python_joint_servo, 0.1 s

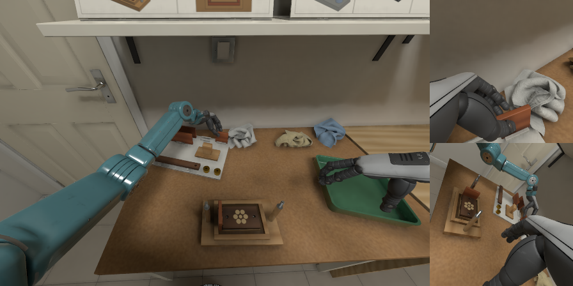R joints 80 82 -54 126 108 -67 -22, 413 -265 192, 0 0 -100, 42 91 0, 96, tips 15 -12 123, 21 106 124, 4 106 125. L joints 67 11 -28 57 49 -60 21, 722 95 73, -4 -54 -84, -100 7 0, 19, tips 15 -30 125, 21 -64 126, 4 -64 126. Torso joints 201. Base. Head 11 43. Camera 196 15 499, 72 13 -68, 18 -98 0
right.servo_j([1.388, 1.428, -0.948, 2.208, 1.891, -1.175, -0.387])
right.gripper.move(0.096)
right.move_thumb(0.015, -0.012, 0.123)
right.move_index(0.021, 0.106, 0.124)
right.move_middle(0.004, 0.106, 0.125)
left.servo_j([1.175, 0.199, -0.492, 0.997, 0.863, -1.048, 0.373])
left.gripper.move(0.019)
left.move_thumb(0.015, -0.030, 0.125)
left.move_index(0.021, -0.064, 0.126)
left.move_middle(0.004, -0.064, 0.126)
torso.move(0.201)
base.move(0.000, 0.000, 0.000)
head.move(0.184, 0.753)

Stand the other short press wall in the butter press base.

left.servo_j([1.167, 0.196, -0.491, 0.984, 0.864, -1.034, 0.362])
left.move_thumb(0.015, -0.029, 0.124)
